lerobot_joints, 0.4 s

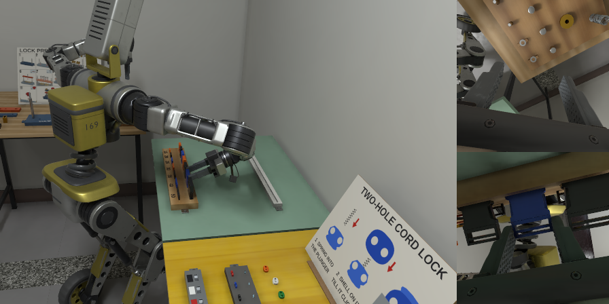R joints 86 73 -120 106 -40 92 -126, 203 -259 71, -75 53 -39, -58 -82 0, 46. L joints 88 78 -68 103 -85 110 -54, 381 410 223, 0 0 -100, 98 17 0, 70. Torso joints 332. Base. Camera -660 -1143 790, 69 57 -45, 66 -74 7
{"right_j1.pos": 85.6, "right_j2.pos": 72.6, "right_j3.pos": -119.6, "right_j4.pos": 105.9, "right_j5.pos": -40.2, "right_j6.pos": 91.9, "right_j7.pos": -126.2, "right_grip.pos": 42, "left_j1.pos": 88.4, "left_j2.pos": 78.1, "left_j3.pos": -67.6, "left_j4.pos": 103.2, "left_j5.pos": -85.2, "left_j6.pos": 110.4, "left_j7.pos": -54.1, "left_grip.pos": 63, "t1.pos": 331.6, "forward.pos": 0.0, "left.pos": 0.0, "turn_left.pos": 0.0}

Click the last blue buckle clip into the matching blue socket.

{"right_j1.pos": 86.0, "right_j2.pos": 72.8, "right_j3.pos": -119.4, "right_j4.pos": 105.9, "right_j5.pos": -40.5, "right_j6.pos": 92.1, "right_j7.pos": -126.0, "right_grip.pos": 55, "left_j1.pos": 88.4, "left_j2.pos": 78.1, "left_j3.pos": -67.7, "left_j4.pos": 103.2, "left_j5.pos": -85.3, "left_j6.pos": 110.3, "left_j7.pos": -54.1, "left_grip.pos": 63, "t1.pos": 332.0, "forward.pos": 0.0, "left.pos": 0.0, "turn_left.pos": 0.0}
